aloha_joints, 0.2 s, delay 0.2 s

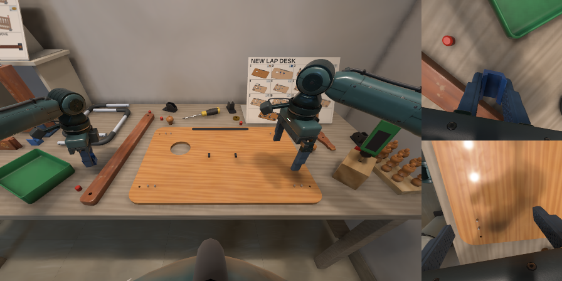R joints 88 48 -80 103 91 -99 -41, 459 -217 129, 0 0 -100, 100 10 0, 110. L joints 85 58 -90 81 83 -93 -43, 499 410 49, -8 14 -99, 92 40 -1, 27. Torso joints 260. Base. Head 0 40. Camera 114 0 457, 77 0 -64, 0 -100 0
[1.490, 1.006, -1.578, 1.410, 1.440, -1.615, -0.752, 0.25, 1.540, 0.841, -1.395, 1.794, 1.586, -1.723, -0.718, 1.00, 0.260, 0.000, 0.000, 0.000, 0.000, 0.699]

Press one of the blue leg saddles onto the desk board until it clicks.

[1.538, 0.987, -1.573, 1.498, 1.476, -1.629, -0.953, 0.00, 1.538, 0.842, -1.396, 1.794, 1.585, -1.722, -0.718, 1.00, 0.261, 0.000, 0.000, 0.000, 0.000, 0.699]
